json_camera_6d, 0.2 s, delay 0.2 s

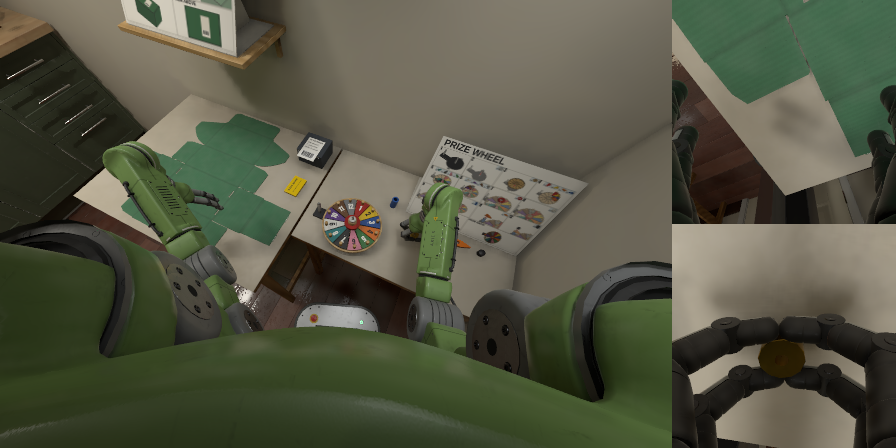R 284 44 819, 0 43 90, 99 12 -6, 0, tips 18 -10 129, 18 5 130, -18 8 129, -18 -7 130. L -455 -30 730, 0 43 90, 81 -53 25, 126, tips 18 74 147, 18 -74 147, -18 -74 147, -18 74 147. Base. Camera 793, 0 -43 -90
{"right": {"position": [0.284, 0.044, 0.819], "rotation": [0.139, -0.895, 0.425, 0.990, 0.124, -0.063], "gripper": 0.000, "thumb": [0.018, -0.010, 0.129], "index": [0.018, 0.005, 0.130], "middle": [-0.018, 0.008, 0.129], "ring": [-0.018, -0.007, 0.130]}, "left": {"position": [-0.455, -0.030, 0.730], "rotation": [-0.582, -0.734, 0.349, 0.813, -0.526, 0.250], "gripper": 0.126, "thumb": [0.018, 0.074, 0.147], "index": [0.018, -0.074, 0.147], "middle": [-0.018, -0.074, 0.147], "ring": [-0.018, 0.074, 0.147]}, "base": [0.000, 0.000, 0.000]}

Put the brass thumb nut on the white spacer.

{"right": {"position": [0.192, 0.012, 0.800], "rotation": [-0.147, -0.893, 0.426, 0.989, -0.131, 0.066], "gripper": 0.000, "thumb": [0.018, -0.005, 0.126], "index": [0.018, -0.005, 0.124], "middle": [-0.018, 0.000, 0.125], "ring": [-0.018, 0.002, 0.125]}, "left": {"position": [-0.455, -0.030, 0.730], "rotation": [-0.582, -0.735, 0.349, 0.813, -0.526, 0.250], "gripper": 0.126, "thumb": [0.018, 0.074, 0.147], "index": [0.018, -0.074, 0.147], "middle": [-0.018, -0.074, 0.147], "ring": [-0.018, 0.074, 0.147]}, "base": [0.000, 0.000, 0.000]}
